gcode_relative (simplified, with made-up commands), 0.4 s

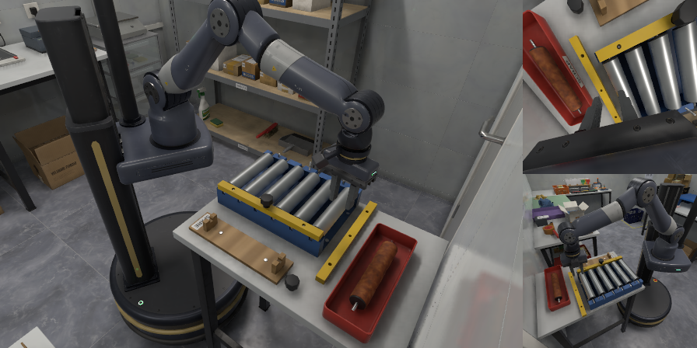R 351 -524 910, -1 0 -100, -40 92 0, 32. Base. Camera -48 -989 1430, 31 73 -61, 93 -38 1

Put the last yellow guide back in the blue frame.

G91 G1 X26.0 Y-17.8 Z-50.7 A-0.3 B-0.1 C6.3 S32.1
